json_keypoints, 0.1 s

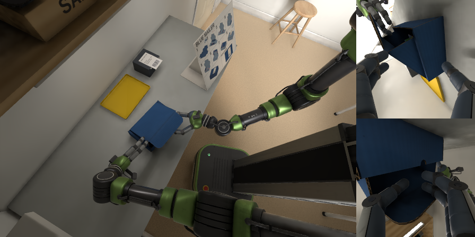R 500 -96 894, 91 38 -18, -39 92 -2, 22, tips 0 -20 145, 12 19 147, -12 18 147. L 634 27 891, -32 -85 -41, 53 20 -82, 95, tips 0 57 146, 12 -55 147, -12 -56 146. Base. Camera 492 170 1617, -2 -39 -92, -98 -17 9
{"right": {"points": [391.1, -141.7, 916.1, 508.1, -115.5, 894.6, 491.9, -77.1, 893.9], "thumb": [0.0, -20.3, 145.2], "index": [11.5, 19.0, 147.2], "middle": [-11.5, 17.8, 146.8]}, "left": {"points": [672.2, 129.6, 940.9, 664.8, 38.9, 843.7, 603.7, 15.4, 938.6], "thumb": [0.0, 56.8, 145.5], "index": [11.5, -55.2, 146.8], "middle": [-11.5, -56.0, 146.2]}, "base": [0.0, 0.0, 0.000]}

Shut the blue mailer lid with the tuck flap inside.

{"right": {"points": [393.3, -139.5, 917.0, 510.3, -113.3, 895.5, 494.1, -74.8, 894.8], "thumb": [0.0, -19.3, 145.2], "index": [11.5, 18.5, 147.0], "middle": [-11.5, 19.8, 145.8]}, "left": {"points": [671.3, 129.4, 940.0, 662.2, 37.4, 848.5, 607.1, 16.8, 929.6], "thumb": [0.0, 57.6, 145.5], "index": [11.5, -43.5, 147.6], "middle": [-11.5, -55.6, 146.3]}, "base": [0.1, 0.2, 0.000]}
